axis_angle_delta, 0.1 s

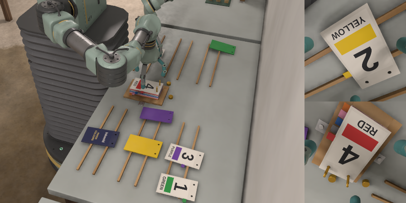R 389 -123 90, 1 0 -100, -3 100 0, 114, tips 0 -66 147, 56 32 147, -56 32 147. L 314 142 37, 0 0 -100, 0 100 0, 121, tips 0 69 147, 60 -35 147, -59 -34 147. Base. Camera 717 -1149 968, -21 69 -69, 95 30 2

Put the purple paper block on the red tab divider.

right position: 3.4 -4.3 0.5; rotation: -0.01 0.05 1.00 1.3; gripper: 13.6; thumb: 0.0 -1.0 0.0; index: 1.0 0.6 0.0; middle: -1.0 0.5 0.0
left position: 0.0 0.0 -2.1; rotation: 0.05 -0.42 0.91 0.3; gripper: 10.7; thumb: 0.0 -0.7 0.0; index: -0.9 0.5 0.0; middle: 0.6 0.3 0.0
base: 0.0 0.0 0.0
